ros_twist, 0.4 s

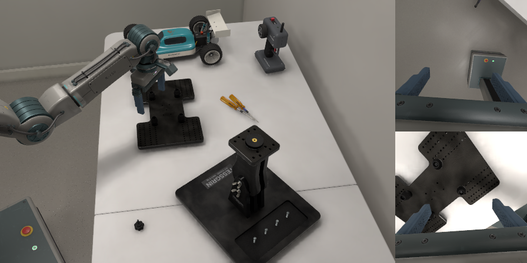R 704 -189 876, 0 0 -100, -89 -46 1, 110. L 450 379 1186, 0 0 -100, 0 -100 0, 110. Camera 300 -1018 1691, 39 56 -73, 81 -58 -1

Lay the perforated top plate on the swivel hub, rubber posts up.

right_twist: {linear: {x: -0.001, y: -0.002, z: -0.104}, angular: {x: 0.00, y: 0.00, z: 0.00}}
right_gripper: {position: 0.070}
left_twist: {linear: {x: 0.000, y: 0.000, z: 0.000}, angular: {x: 0.00, y: 0.00, z: 0.00}}
left_gripper: {position: 0.110}
